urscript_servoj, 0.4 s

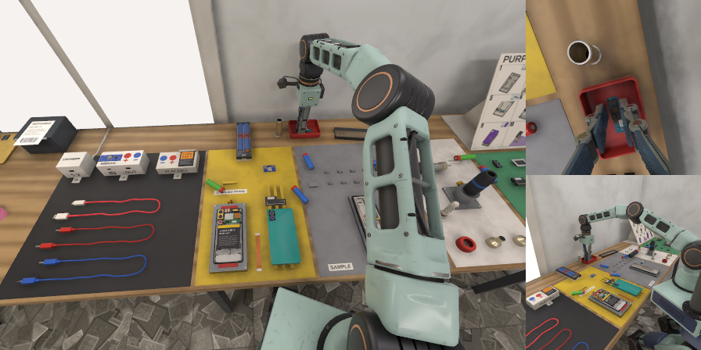R joints -9 65 33 47 -31 74 -80, 659 247 23, 0 0 -100, 92 40 0, 20. Torso joints 219. Base. Camera -10 160 595, 57 20 -79, 33 -94 0
servoj([-0.1605, 1.1323, 0.5696, 0.8204, -0.5328, 1.2971, -1.3951])
rq_move(217)
set_torso([0.219])
set_base([0.000, 0.000, 0.0000])

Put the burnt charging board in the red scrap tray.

servoj([-0.1605, 1.0907, 0.5758, 0.7962, -0.5173, 1.3575, -1.4077])
set_base([0.000, 0.000, 0.0001])
